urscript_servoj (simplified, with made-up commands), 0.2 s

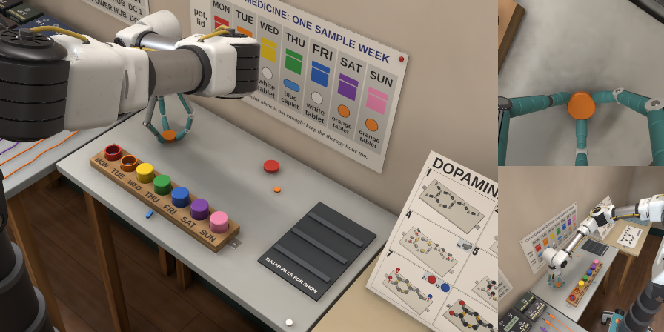R joints 68 14 -102 82 70 -71 83, 564 23 815, 0 0 -100, 99 -17 0, 32, tips 0 -22 198, 19 11 198, -19 12 199. Torso joints 490. Base. Camera -352 -718 1805, 64 36 -68, 51 -86 2
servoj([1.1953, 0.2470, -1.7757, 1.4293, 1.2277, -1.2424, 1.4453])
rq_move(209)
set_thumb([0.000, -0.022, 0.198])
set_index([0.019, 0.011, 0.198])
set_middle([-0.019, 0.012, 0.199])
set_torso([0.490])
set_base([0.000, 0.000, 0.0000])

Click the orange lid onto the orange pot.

servoj([1.2105, 0.2569, -1.7666, 1.4546, 1.2363, -1.2600, 1.4527])
rq_move(230)
set_thumb([0.000, -0.004, 0.192])
set_index([-0.005, -0.003, 0.190])
set_middle([0.006, -0.004, 0.189])
